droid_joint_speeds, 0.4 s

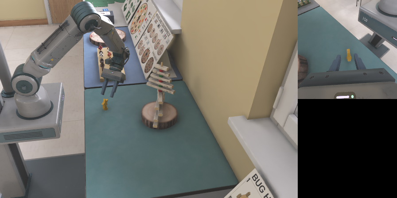R joints 2 42 34 112 -38 82 1, 400 67 82, -39 -59 -71, -83 55 0, 42. Torso joints 410. Camera 384 -1112 910, 15 79 -59, 98 -18 2

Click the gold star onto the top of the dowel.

[-0.02, 0.11, -0.08, 0.15, -0.12, -0.21, 0.10, 0.62, 0.000]
